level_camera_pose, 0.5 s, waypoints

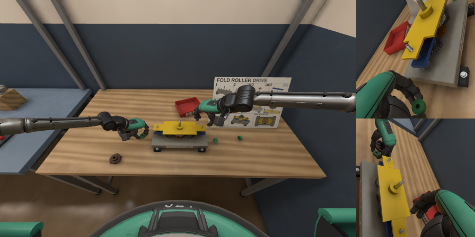R 118 419 357, 4 100 9, -74 -4 67, 42, tips 14 18 124, 24 75 125, 7 75 125, -10 40 66, -22 39 60. L -199 553 366, -1 100 0, -72 -1 -70, 20, tips 16 -28 124, 24 -63 125, 7 -63 125, -10 -43 56, -22 -42 51. Base. Head 0 47. Camera 603, 0 75 66, 100 0 0
R529605339504600509426496567042t500500500i500500500m500500500r500500500l500500500 L450638341499600500428499430020t500500500i500500500m500500500r500500500l500500500 B500500500 E500500

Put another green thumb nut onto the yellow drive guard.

R562623333510597521432492573042 L450638342499600500428499430005t502482495i498509497m500508497 E500499
